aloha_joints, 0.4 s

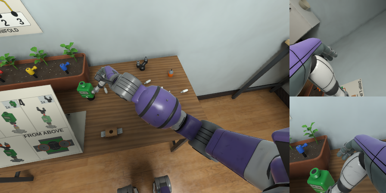R joints 47 9 -45 103 2 -56 87, 529 108 138, 21 73 -65, 96 -27 0, 83, tips 15 -2 125, 21 96 125, 4 96 125, -12 97 121. L joints 56 130 18 136 -107 99 3, 352 397 668, 95 30 -11, 32 -92 20, 96, tips 15 12 123, 21 -106 124, 4 -106 125, -13 -107 122. Torso joints 433. Base. Head -13 58. Camera 153 -15 561, 52 -12 -85, -22 -97 0
[0.972, 2.272, 0.316, 2.373, -1.859, 1.731, 0.058, 1.00, 0.015, 0.012, 0.123, 0.021, -0.106, 0.124, 0.004, -0.106, 0.125, -0.013, -0.107, 0.122, 0.824, 0.160, -0.785, 1.799, 0.027, -0.972, 1.510, 0.87, 0.015, -0.002, 0.125, 0.021, 0.096, 0.125, 0.004, 0.096, 0.125, -0.012, 0.097, 0.121, 0.433, 0.000, 0.000, 0.000, -0.226, 1.011]

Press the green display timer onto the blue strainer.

[0.973, 2.270, 0.315, 2.374, -1.860, 1.730, 0.058, 1.00, 0.015, 0.012, 0.123, 0.021, -0.106, 0.124, 0.004, -0.106, 0.125, -0.013, -0.107, 0.122, 0.849, 0.144, -0.807, 1.763, 0.009, -0.964, 1.541, 0.86, 0.015, -0.002, 0.125, 0.021, 0.096, 0.125, 0.004, 0.096, 0.126, -0.012, 0.096, 0.122, 0.433, 0.000, 0.000, 0.000, -0.225, 1.011]
